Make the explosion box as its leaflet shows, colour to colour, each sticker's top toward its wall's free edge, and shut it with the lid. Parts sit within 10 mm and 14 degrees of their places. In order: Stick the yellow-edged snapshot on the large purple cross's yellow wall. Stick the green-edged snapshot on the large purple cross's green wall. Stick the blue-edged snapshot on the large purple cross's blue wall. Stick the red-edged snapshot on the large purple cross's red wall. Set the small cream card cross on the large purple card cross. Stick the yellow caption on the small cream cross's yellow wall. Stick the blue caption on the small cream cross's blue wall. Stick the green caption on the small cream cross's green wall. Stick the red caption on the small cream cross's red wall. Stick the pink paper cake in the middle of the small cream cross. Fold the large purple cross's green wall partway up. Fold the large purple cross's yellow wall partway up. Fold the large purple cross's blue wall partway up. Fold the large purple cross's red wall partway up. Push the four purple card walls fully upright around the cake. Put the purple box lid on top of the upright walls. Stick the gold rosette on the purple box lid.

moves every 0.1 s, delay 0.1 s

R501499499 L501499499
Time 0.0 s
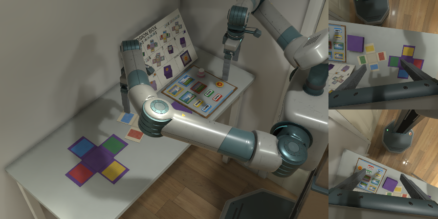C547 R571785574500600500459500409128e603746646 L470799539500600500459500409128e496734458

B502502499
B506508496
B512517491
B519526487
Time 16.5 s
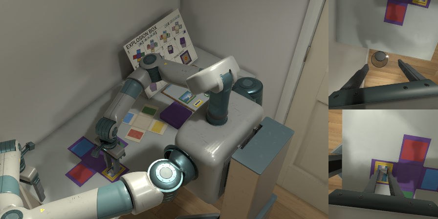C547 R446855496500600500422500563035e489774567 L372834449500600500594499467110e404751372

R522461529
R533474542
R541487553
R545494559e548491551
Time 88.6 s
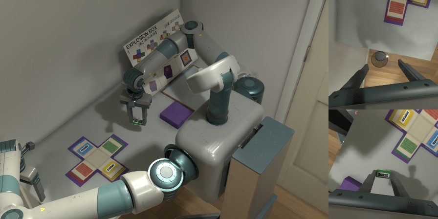C547 R464843545501600500406501533053e525761602 L372834449500600500594500467110e404750372

R439499453500524502500
R444501456500522502500
R453511464500518501500
R465521473500514501500
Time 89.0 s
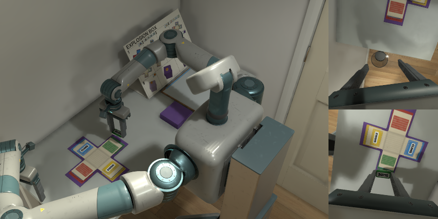C547 R443845529501600500419501559053e505764587 L372834449500600500594500467110e404750372

R479527485500509501500
R491525494
R498517499
hold
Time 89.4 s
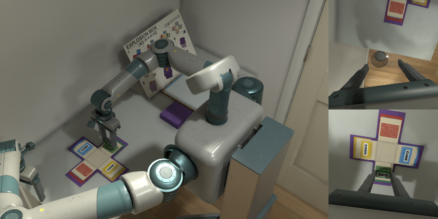C547 R439853526501600500423500563053e501770582 L372834449500600500594500467110e404750372

hold
hold
hold
hold
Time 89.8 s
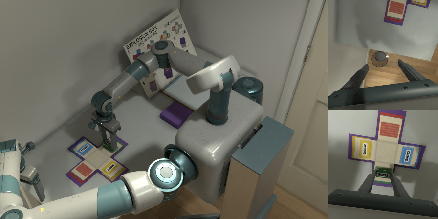C547 R439854526500600500422500563053e501770582 L372834449500600500594500467110e404750372

hold
R503499501
hold
hold
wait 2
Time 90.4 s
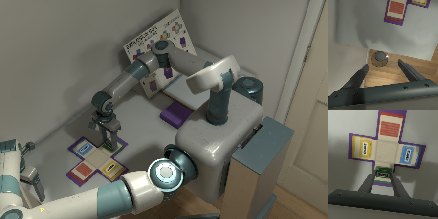C547 R439854526500600500422500563053e501770582 L372834449500600500594500467110e404750372

R501505501
R500512501
R500515501500500501500
R500513500
R501508500
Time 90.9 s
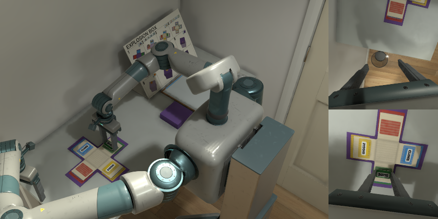C547 R439857526500600500422500563053e501773582 L372834449500600500594500467110e404750372

R502503500500500500510
R502500500500500500509
hold
hold
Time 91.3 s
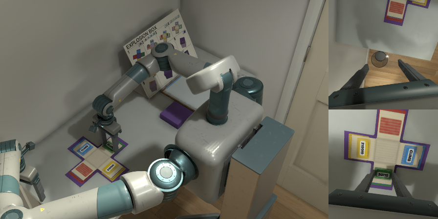C547 R439859526500600500422500563062e501773582 L372834449500600500594500467110e404750372

R501498501
R501495501
R501491500
R501492500
hold
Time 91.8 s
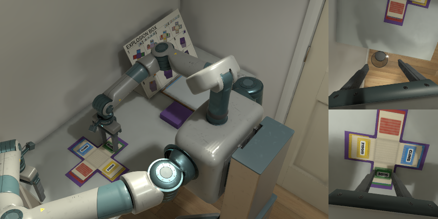C547 R439857526500600500422500563062e501772582 L372834449500600500594500467110e404750372

hold
R501499500500500500469
hold
hold
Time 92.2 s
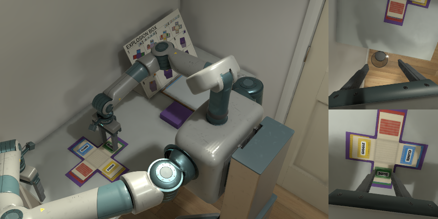C547 R439857526500600500422500563031e501772582 L372834449500600500594500467110e404750372

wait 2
R501503500
R501507500
R502508500
hold
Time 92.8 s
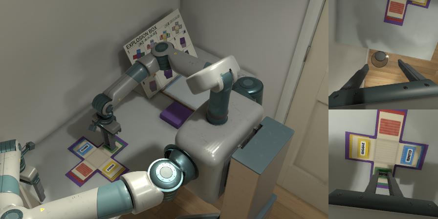C547 R439858526500600500422500563031e501773582 L372834449500600500594500467110e404750372

hold
hold
R502492500
R503480501
R511465506500503500500
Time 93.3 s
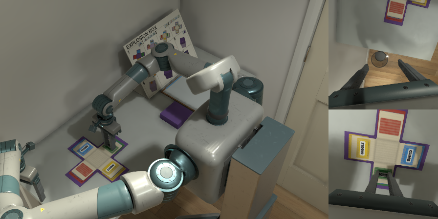C547 R439858526500600500422500563031e501772582 L372834449500600500594500467110e404750372

R521457513500507500539
R538465523500513500500
R551479532500518500500e543485538
R562492538500521500500e553491542
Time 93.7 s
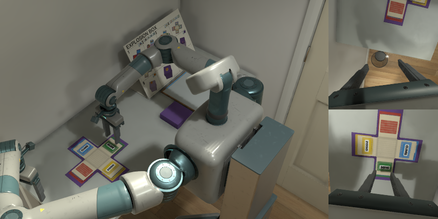C547 R446845531500600500429499570070e510765591 L372834449500600500594500467110e404750372

R568497542500523500500
R571499543500525499500
R572499544499525499500
R573500544499525499500
